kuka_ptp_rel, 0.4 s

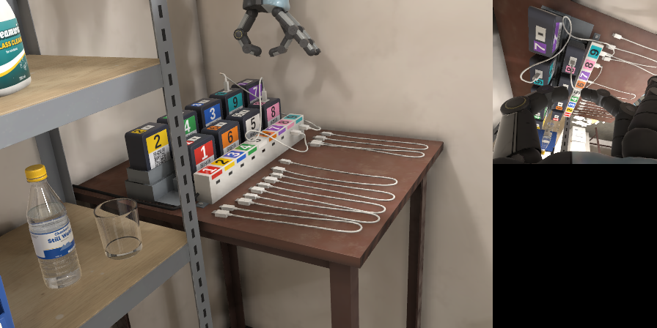R joints 29 64 -8 73 22 49 125, 743 -401 239, 2 18 -98, -99 -12 -4, 19, tips 0 -23 158, 30 125 157, 0 20 160, -30 125 157. Torso joints 821. Base. Camera 191 822 484, 43 -82 -37, -90 -43 -9

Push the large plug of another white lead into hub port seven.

PTP_REL {A1 -1.98, A2 -7.20, A3 2.28, A4 14.37, A5 -5.47, A6 -14.17, A7 -8.93}
GRIP(19.5)
SET_torso({t1 -1.5})
